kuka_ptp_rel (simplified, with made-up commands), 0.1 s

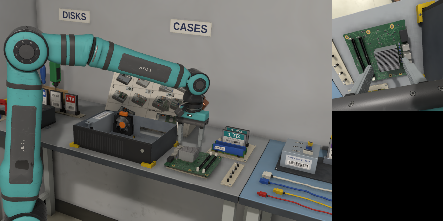R joints 69 0 107 0 73 -48, 270 -543 891, 0 0 -100, 36 93 0, 65. Base. Camera -974 -510 1430, 94 5 -32, 6 -100 5

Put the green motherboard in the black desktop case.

PTP_REL {A1 0.04, A2 0.19, A3 0.57, A4 0.05, A5 -0.66, A6 0.20}
